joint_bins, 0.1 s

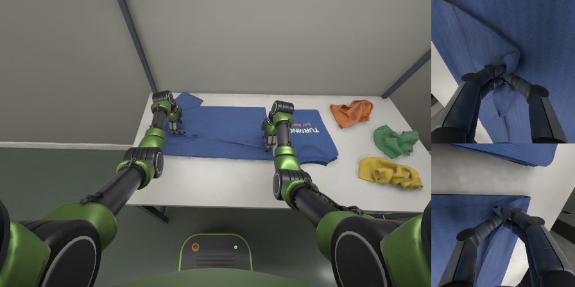R joints 7 29 66 9 -86 164, 589 -272 827, -49 1 -87, -85 -21 48, 0, tips 0 -8 145, 12 4 147, -12 5 147. L joints 1 41 47 13 -68 159, 692 214 827, -31 1 -95, 90 -31 -29, 0, tips 0 8 145, 12 -4 146, -12 -4 146. Torso joints 630. Base. Head 0 57. Camera 105 0 1622, 54 0 -84, 0 -100 0

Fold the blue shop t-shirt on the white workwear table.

128 128 128 128 128 128 0 128 128 128 128 128 128 128 128 128 128 125 137 128 124 129 0 128 128 128 128 128 128 128 128 128 128 128 128 128 128 128
